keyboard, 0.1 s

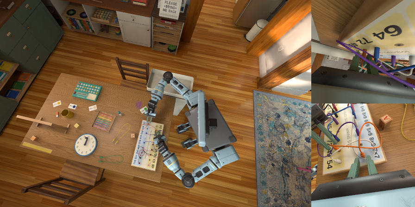R -23 1332 293, -16 75 -64, -97 0 24, 22. L 60 1342 182, -24 58 78, -95 0 -30, 21. Base. Camera 1417, 3 94 34, 100 -4 0

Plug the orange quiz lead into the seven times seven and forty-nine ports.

R> d4 r16 w13 i1 e2 l1 L> d3 r9 s13 k1
